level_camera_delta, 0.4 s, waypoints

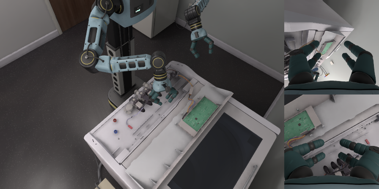R 125 783 448, 19 86 -48, -95 4 -31, 31, tips 19 -23 109, 19 24 110, -19 23 109, -19 -23 109. L 358 742 749, 35 65 -68, 80 -58 -14, 60, tips 19 38 131, 19 -38 131, -19 -38 131, -19 38 131. Camera 1902, 2 84 54, 100 -2 0

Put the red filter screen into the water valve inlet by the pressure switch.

R331536457483448494496t500501500i500497499m500498500r500501500 L499500500500500500501t500500500i500500500m500500500r500500500
